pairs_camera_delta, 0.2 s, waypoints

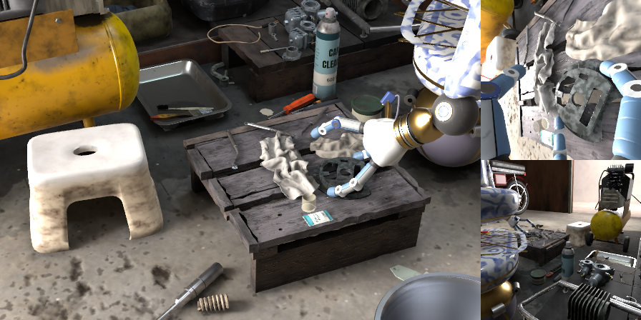R 181 0 1329, -66 30 69, 58 79 21, 117, tips 0 -64 148, 62 32 147, -59 30 147. Camera 949, 0 -81 -59

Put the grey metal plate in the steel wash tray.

position x=-1 y=-1 z=+0 rotation rx=-0.4 ry=+0.5 rz=+0.1 grip=-86 thumb thumb_x=+0 thumb_y=+28 thumb_z=-1 index index_x=-46 index_y=-23 index_z=-5 middle middle_x=+44 middle_y=-22 middle_z=-6
